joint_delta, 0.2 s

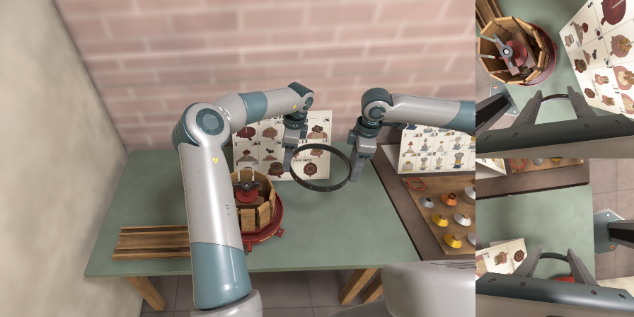R joints 108 41 -96 107 105 -93 -1, 564 -210 247, -2 -2 -100, -92 39 1, 65. L joints 119 7 -118 79 -58 75 128, 649 -8 247, 2 2 -100, 92 -39 1, 65. Torso joints 650. Base. Camera 30 228 925, 70 -7 -71, -15 -99 -5

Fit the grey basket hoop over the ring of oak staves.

R512407518472525513562499 L527583497561502506478499 T501 B500500500
